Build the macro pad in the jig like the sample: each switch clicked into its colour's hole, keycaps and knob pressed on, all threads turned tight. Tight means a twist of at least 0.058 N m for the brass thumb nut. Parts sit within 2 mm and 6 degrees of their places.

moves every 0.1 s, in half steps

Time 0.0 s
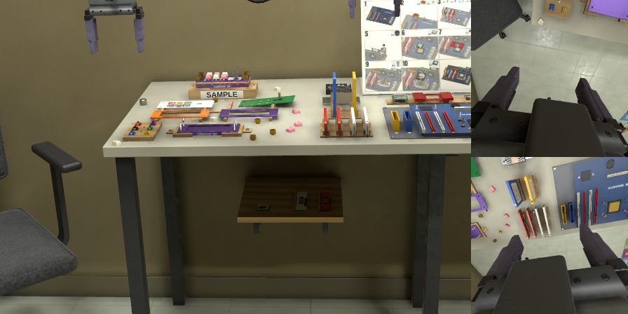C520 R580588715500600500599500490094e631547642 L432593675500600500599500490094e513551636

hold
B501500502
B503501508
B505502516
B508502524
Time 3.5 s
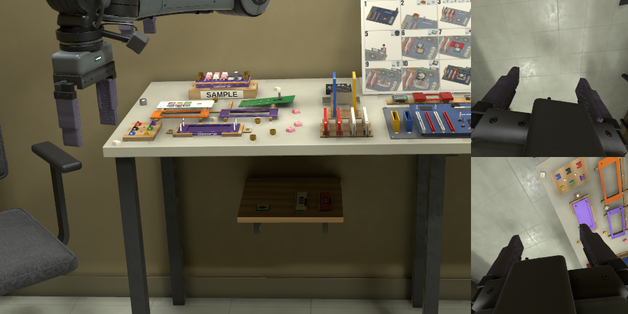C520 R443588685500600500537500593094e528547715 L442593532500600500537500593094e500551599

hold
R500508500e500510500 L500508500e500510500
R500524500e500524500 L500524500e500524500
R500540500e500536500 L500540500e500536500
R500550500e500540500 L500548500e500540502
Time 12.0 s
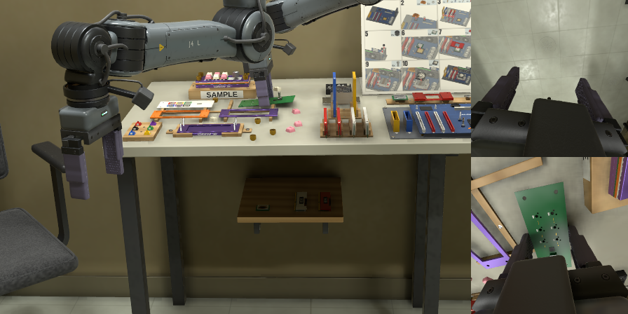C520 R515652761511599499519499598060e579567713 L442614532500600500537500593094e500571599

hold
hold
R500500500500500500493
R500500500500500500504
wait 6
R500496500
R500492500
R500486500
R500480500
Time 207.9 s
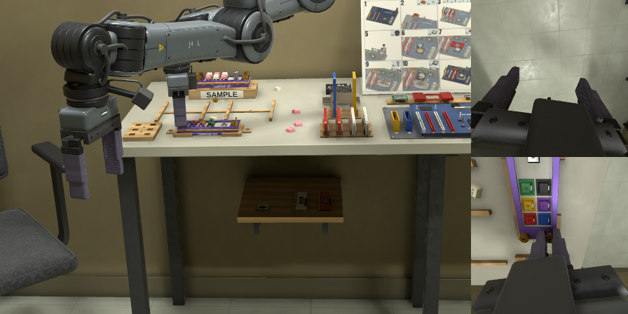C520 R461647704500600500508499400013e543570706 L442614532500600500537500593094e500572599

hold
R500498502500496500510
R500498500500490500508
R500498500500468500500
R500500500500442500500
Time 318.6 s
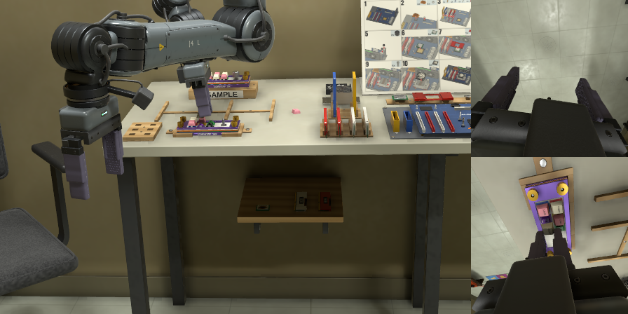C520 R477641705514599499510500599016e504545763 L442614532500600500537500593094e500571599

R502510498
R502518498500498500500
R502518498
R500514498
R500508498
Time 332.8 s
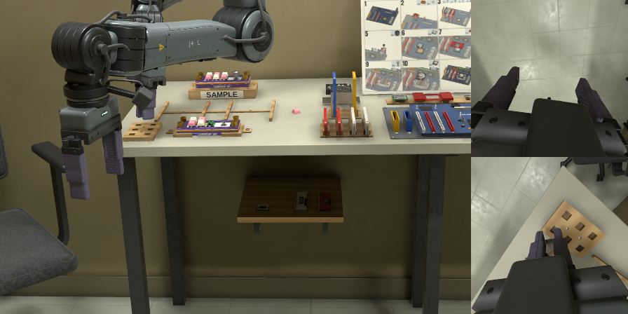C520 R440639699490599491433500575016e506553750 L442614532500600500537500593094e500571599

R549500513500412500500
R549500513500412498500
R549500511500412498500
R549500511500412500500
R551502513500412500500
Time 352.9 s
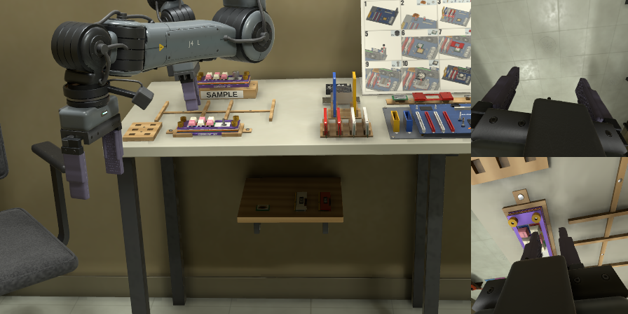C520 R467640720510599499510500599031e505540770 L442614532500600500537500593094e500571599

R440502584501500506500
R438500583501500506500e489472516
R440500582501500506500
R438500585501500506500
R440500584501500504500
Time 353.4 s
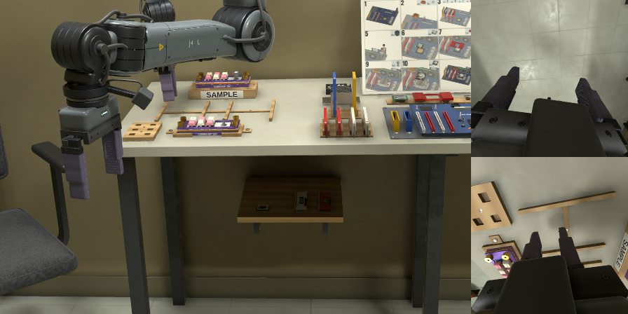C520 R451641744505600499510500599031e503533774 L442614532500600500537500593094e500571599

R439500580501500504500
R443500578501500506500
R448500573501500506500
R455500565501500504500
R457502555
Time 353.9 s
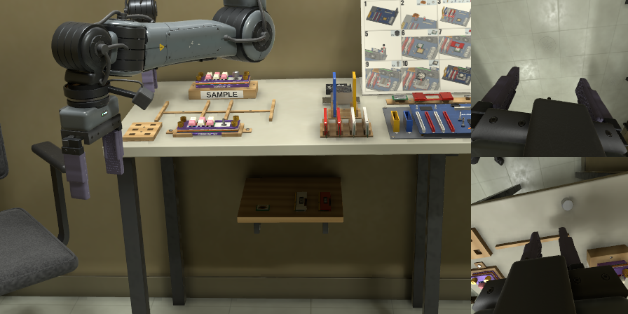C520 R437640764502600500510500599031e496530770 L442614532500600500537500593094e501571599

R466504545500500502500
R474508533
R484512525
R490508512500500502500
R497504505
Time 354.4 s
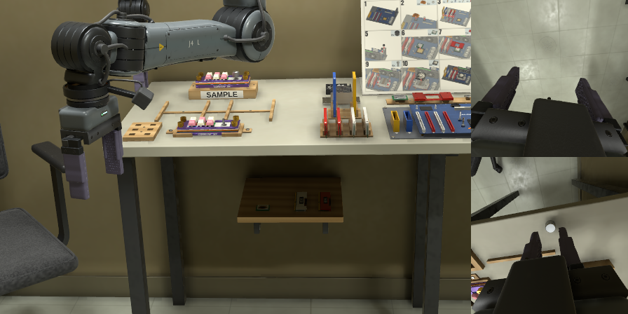C520 R429642774500600499510501600031e487530757 L442614531500600500537500593094e501571599

hold
hold
hold
hold
R502510500e491506473
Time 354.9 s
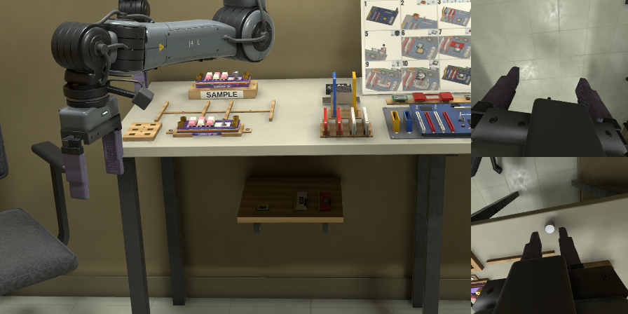C520 R430643774500600500510500600031e488531757 L442614532500600500537500593094e500571599

R502522500e485512450
R493524497500500502500e490514457
R492520499e499510482
R503522504e505512493
R507524503502500498500e509520482
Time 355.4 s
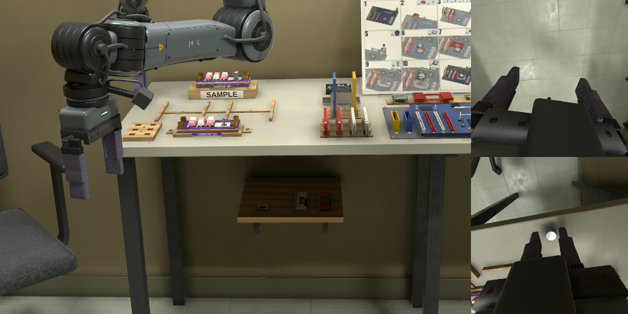C520 R429648774499600500510500599031e486534749 L442614532500600500537500593094e500571599

R502522500e510524478
R497516496e510518486
R498512502
hold
hold
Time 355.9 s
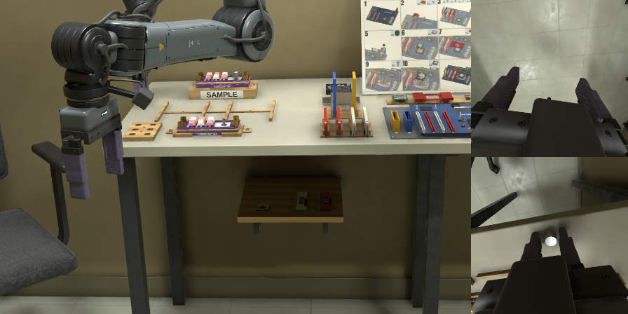C520 R430652774500600500510500599031e488538746 L442614532500600500537500593094e500571599

R500500500
hold
R500500502500500500481
hold
R500500500
hold
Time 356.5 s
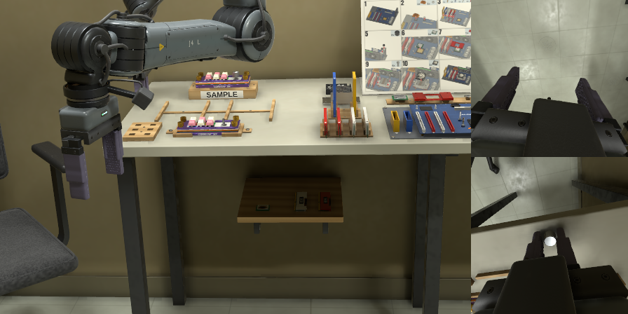C520 R430652774500600500510500599019e488538746 L442614532500600500537500593094e500571599

hold
hold
R500500500500500500493
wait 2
R500496500
R500492500
R498488502
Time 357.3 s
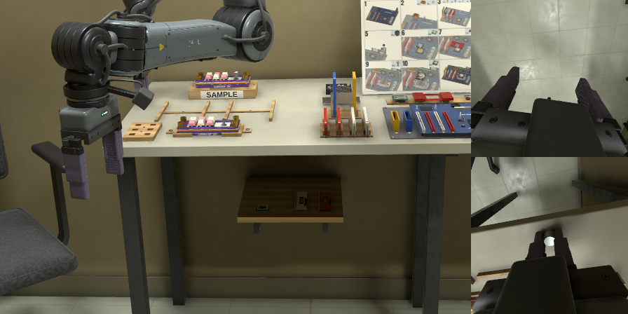C520 R430652774500600500510500599018e487537746 L442614532500600500537500593094e500571599

R502484500e490476524
R506474497
R505458495
R510454488
R528464466e534472585
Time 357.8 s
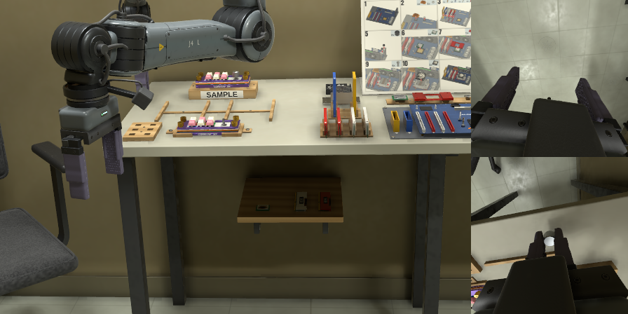C520 R431644774500600501510499599018e488525763 L442614532500600500537500593094e500571599

R547476445e549490576
R557484435
R564492425
R569500420
R571502420
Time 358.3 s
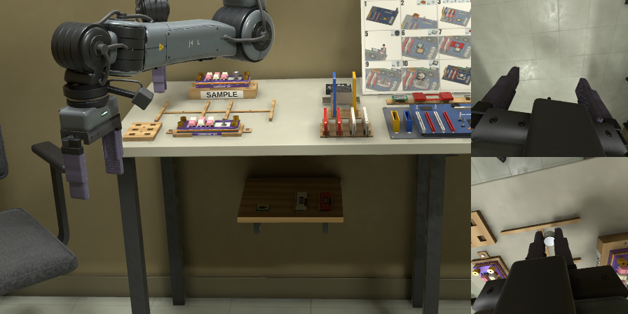C520 R446639755500600501510499599018e500524779 L442614532500600500537500593094e500571599

R571502420
R569502422e516510507
R569502422
R569500422
R569500422
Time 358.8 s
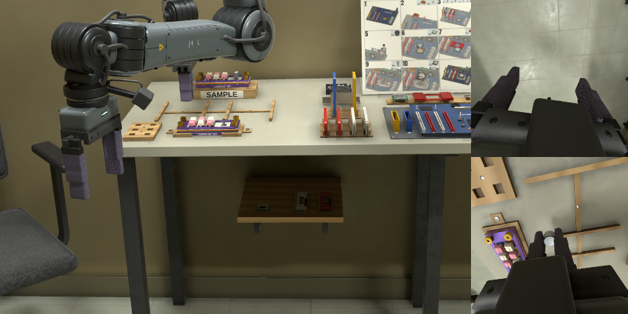C520 R466639732500600500510500599018e505529780 L442614532500600500537500593094e500571599

R567500425e503522485
R562500430e499520482
R555500435e498522480
R549502444e498522480
R542504454
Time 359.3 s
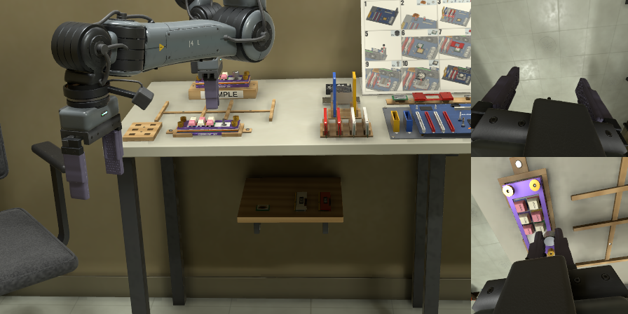C520 R482639713500600500510500599018e505535775 L442614532500600500537500593094e501571599

R532506464
R524510473
R514510485
hold
hold
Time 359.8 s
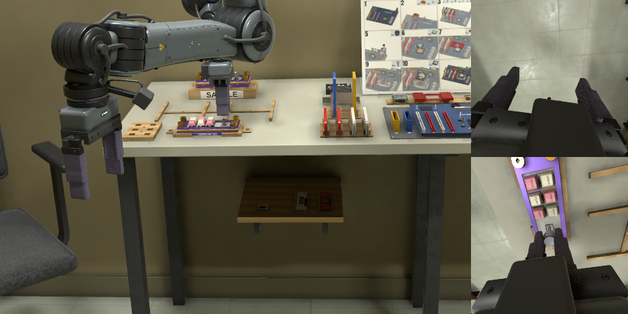C520 R487641707500600500510500599018e506539772 L442614532500600500537500593094e501571599

hold
hold
R500506500
R498510500
R500510500
R500508500
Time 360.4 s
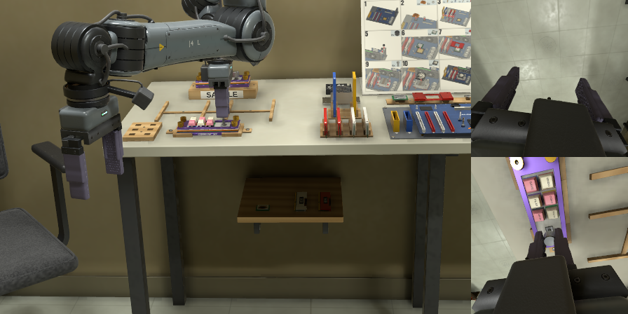C520 R487643707500600500510500599018e506539771 L442614532500600500537500593094e500571599

R500506502
R500506500
R500506500
R500506500
hold
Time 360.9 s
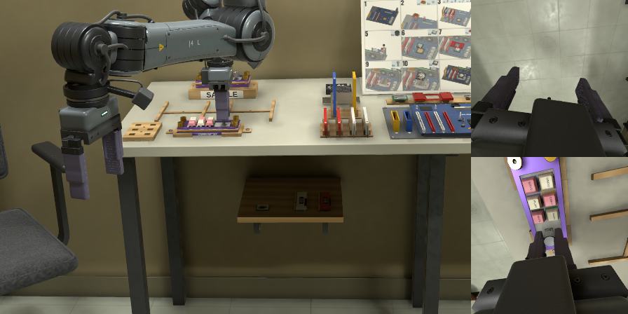C520 R487645707500600500510500599018e506540771 L442614532500600500537500593094e500571599

hold
hold
R500504500
R500508500
R502510502
R505512503
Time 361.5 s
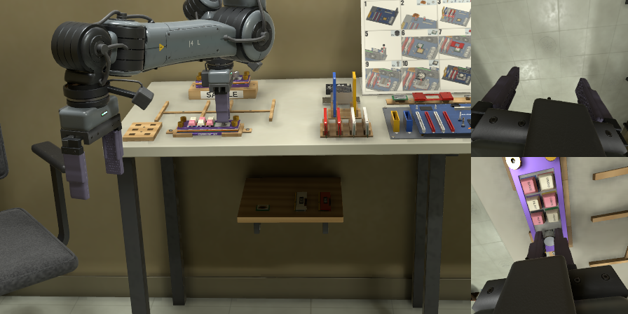C520 R487646707500600500510500599018e507541771 L442614532500600500537500593094e500571599

R507516503
R509520504
hold
R509512504
R505502503
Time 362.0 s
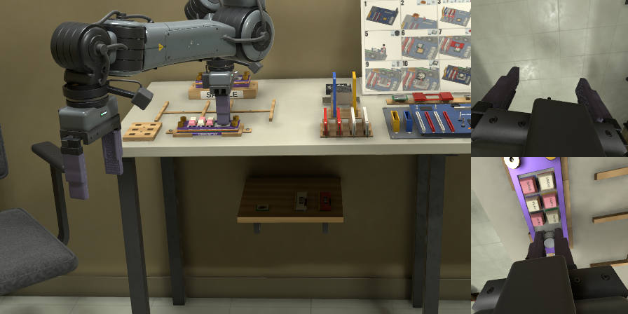C520 R487647707499600500510500600019e507541771 L441614532500600500537500593094e500571599

R500494502
R498492500
hold
hold
hold
R502504500e496496501
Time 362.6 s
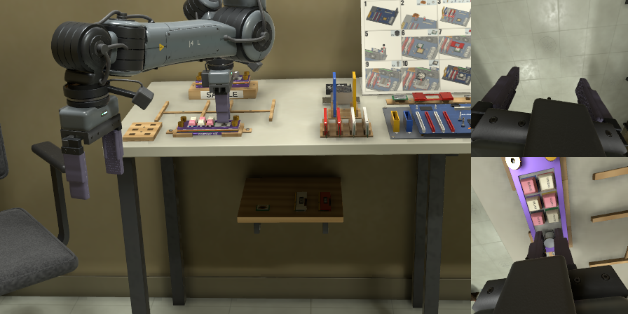C520 R487646707500600500510500599018e507541771 L442614532500600500537500593094e500571599

R504510501
R506512501
R509512502
R511516502
R513520504
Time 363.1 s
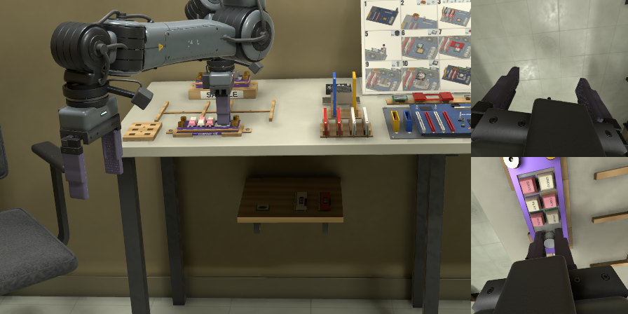C520 R487647707499600500510500599019e507541770 L441614532500600500537500593094e500571599

hold
R511512504
R504498501
R498486500
R496484499
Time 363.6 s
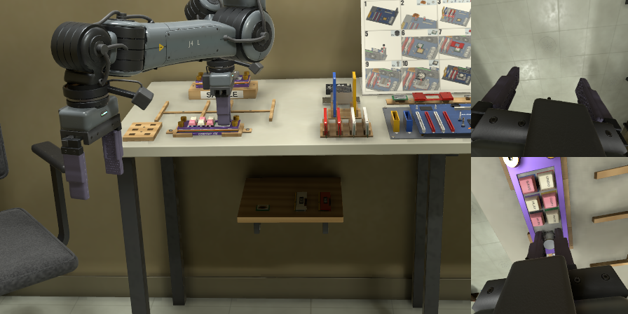C520 R487647707500600500510500599018e507541770 L442614532500600500537500593094e500571599

hold
hold
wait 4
R498500498
hold
hold
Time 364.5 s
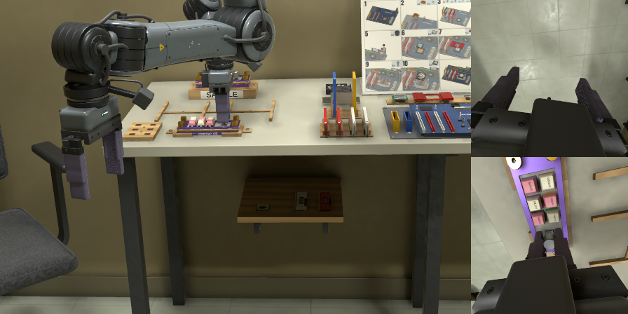C520 R487646707500600500510500599018e506541770 L442614532500600500537500593094e500571599

R498502500
R500506502
R500508502
R500510502
hold
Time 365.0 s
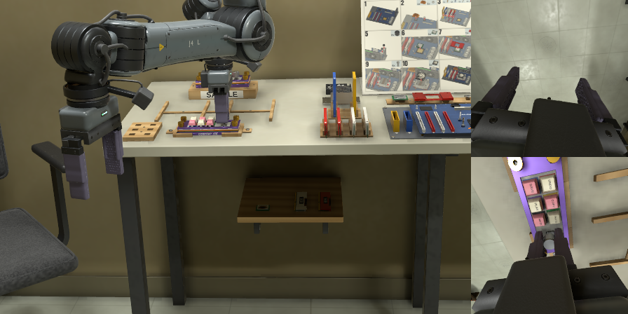C520 R486646707500600500510500600018e506541770 L442614532500600500537500593094e500571599

hold
R502504502
R502500502
hold
R502500502
R502502500
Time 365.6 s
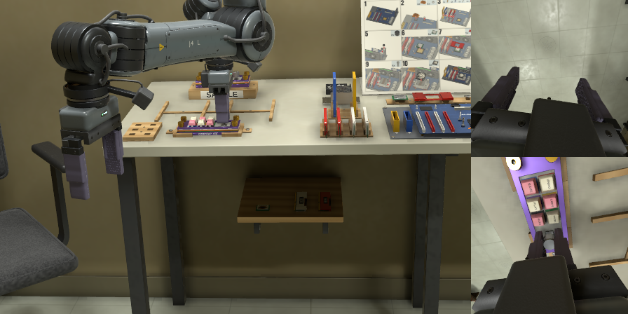C520 R487646707500600500510500599018e507541770 L442614532500600500537500593094e500571599

R504502499
hold
R502502502
hold
R498500500
hold
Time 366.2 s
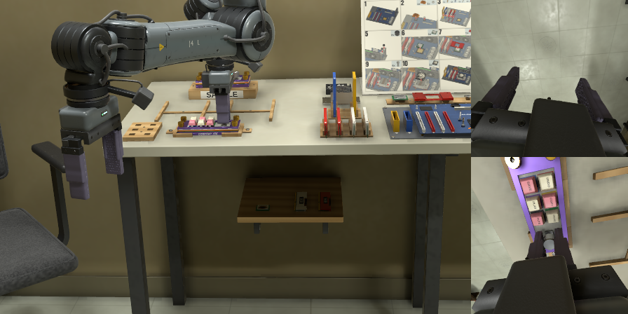C520 R487647707500600500510500599018e507541771 L442614532500600500537500593094e500571599

hold
R498502498
R498504498
R498504500
R498504500
hold
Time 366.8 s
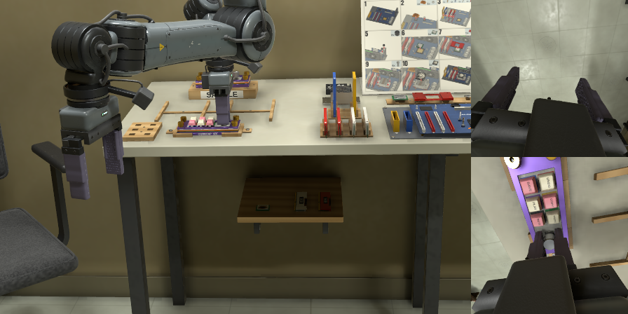C520 R487647707500600500510500599018e507541770 L442614532500600500537500593094e500571599

hold
hold
R498500500500500500510
R498500500500500500505
hold
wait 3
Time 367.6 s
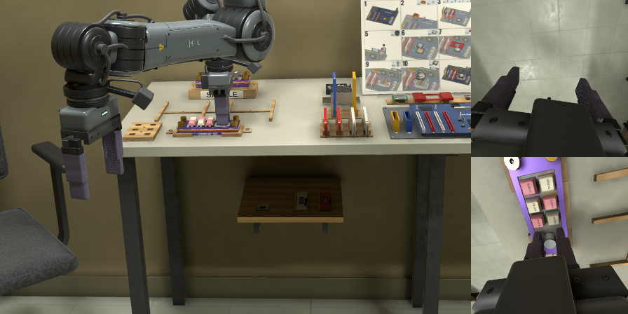C520 R487648707500600500510500599023e507541770 L442614532500600500537500593094e500571599

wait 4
R502500500
hold
hold
hold
R500492500
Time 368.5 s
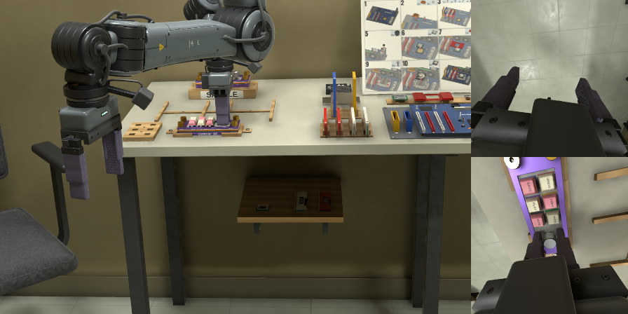C520 R487647707500600500510500599023e507541770 L442614532500600500537500593094e500571599

R500484500
R500478500e493488507
R500476502e491486508
R500478502
R500482500
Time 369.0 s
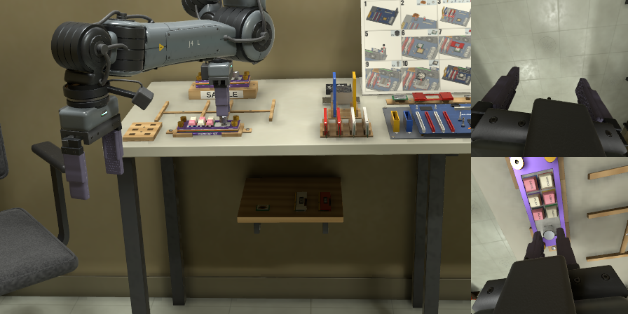C520 R487641707500600500510500599023e506539772 L442614532500600500537500593094e500571599

R500490498
hold
R500500500
hold
R500500500500500500477
R500500500
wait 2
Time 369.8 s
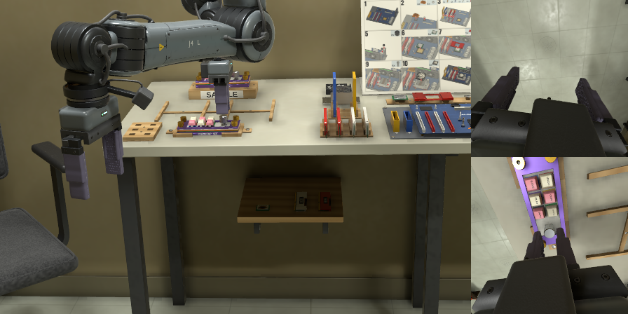C520 R487641707500600500510500599023e506538772 L442614532500600500537500593094e500571599

hold
hold
hold
hold
hold
R500504500
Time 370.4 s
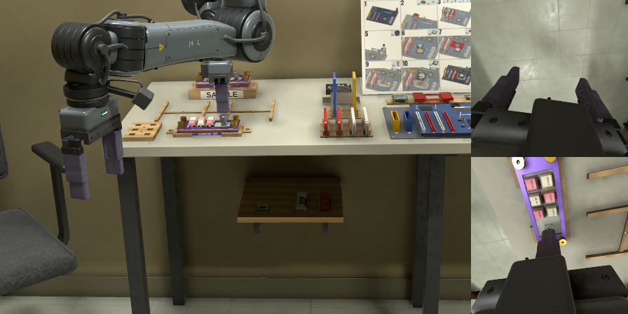C520 R487641707500600500510500599000e506538772 L442614532500600500537500593094e500571599

R500510500
R500512500
R502510500
R504508499
R504510501
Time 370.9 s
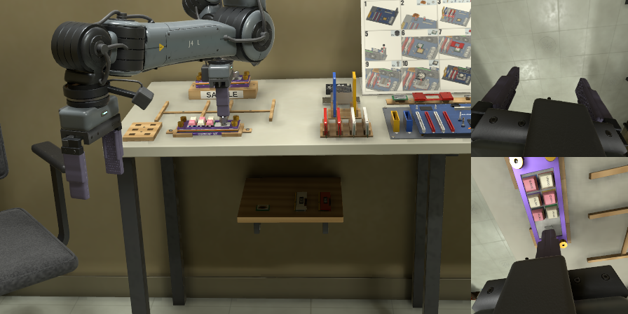C520 R487643707500600500510500599000e506539772 L442614532500600500537500593094e500571599

R506514501
R509518502
R511522502500500500500
R513526504
hold
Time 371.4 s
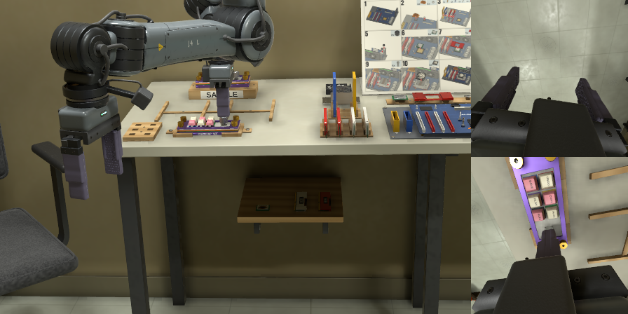C520 R487643707499600499510501600000e507539772 L441614532500600500537500593094e500571599

R513524504
R508514501
R502502500
R500494500
R498486498
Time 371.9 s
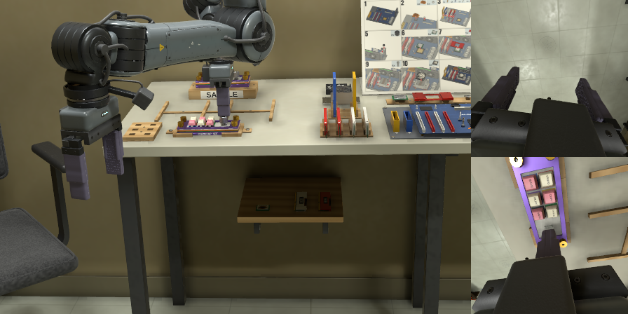C520 R487642707500600500510500599000e507540772 L442614532500600500537500593094e500571599

R498486500
R498494500
R500500500
hold
R500498500500500500540
R500482500500500500540e492490501
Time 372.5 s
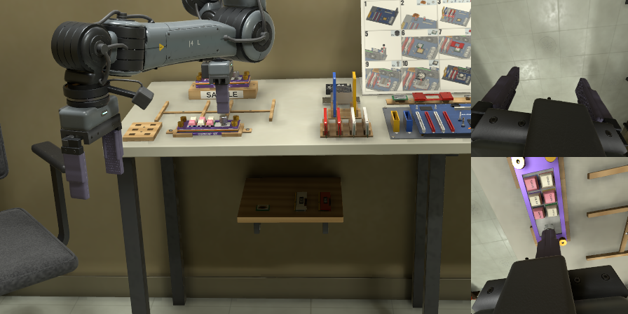C520 R487641707500600500510500600000e507539772 L442614532500600500537500593094e500571599

R500464500500500500540e489482506
R498448500500500500540
R500438500500500500540
R500438500500500500534
R500446500
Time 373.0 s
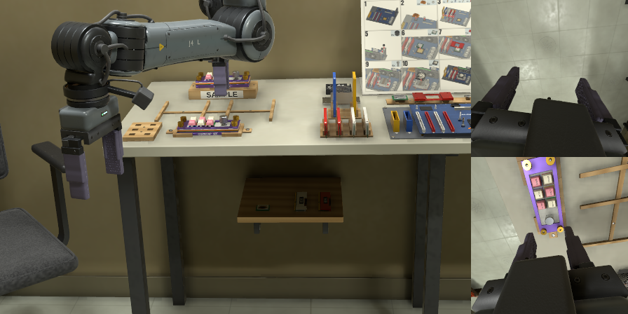C520 R487628707499600500510500600048e504533775 L442614532500600500537500593094e500571599

R500468500
hold
hold
hold
R500500500
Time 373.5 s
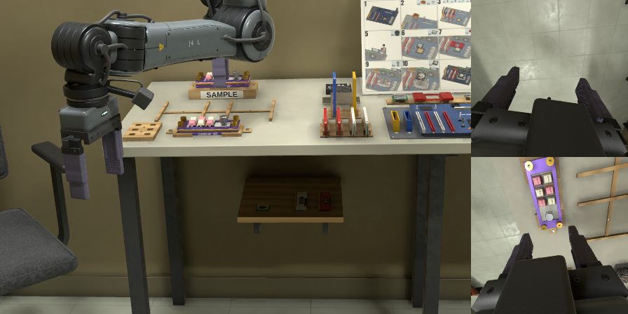C520 R487622707500600500510500599060e503532776 L442614532500600500537500593094e500571599

hold
hold
hold
hold
hold
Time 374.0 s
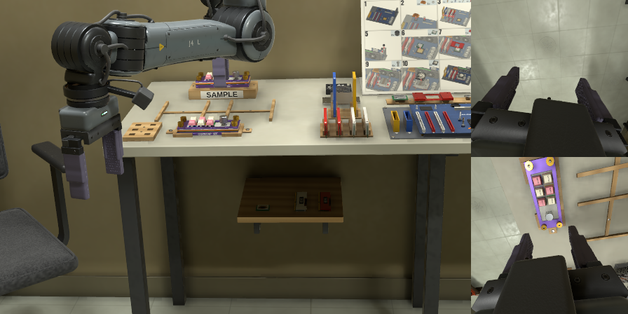C520 R487622707500600500510500599060e503532776 L442614532500600500537500593094e500571599

done
